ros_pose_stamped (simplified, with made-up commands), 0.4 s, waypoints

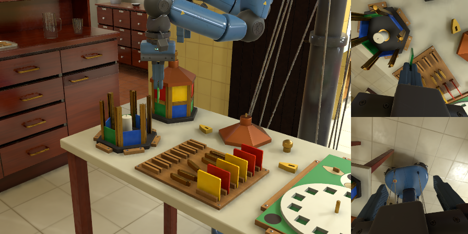R 449 -105 205, 0 0 -100, 0 -100 0, 94. L 346 490 183, 0 0 -100, -95 -30 0, 3. Base. Camera -34 1514 526, 28 -88 -38, -95 -31 1
right_pose: {position: {x: 0.4489, y: -0.1046, z: 0.2050}, orientation: {x: 1.000, y: 0.000, z: 0.000, w: 0.000}}
right_gripper: {position: 0.0940}
left_pose: {position: {x: 0.3464, y: 0.4897, z: 0.1832}, orientation: {x: 0.807, y: -0.590, z: -0.001, w: 0.000}}
left_gripper: {position: 0.0030}
base: {forward: 0.0000, left: 0.0000, turn_left: 0.000}

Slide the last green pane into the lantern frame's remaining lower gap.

right_pose: {position: {x: 0.4489, y: -0.1049, z: 0.2049}, orientation: {x: 1.000, y: 0.000, z: 0.000, w: 0.000}}
left_pose: {position: {x: 0.3793, y: 0.4919, z: 0.1912}, orientation: {x: 0.749, y: -0.662, z: 0.000, w: -0.001}}
left_gripper: {position: 0.0000}
base: {forward: 0.0001, left: 0.0001, turn_left: -0.001}
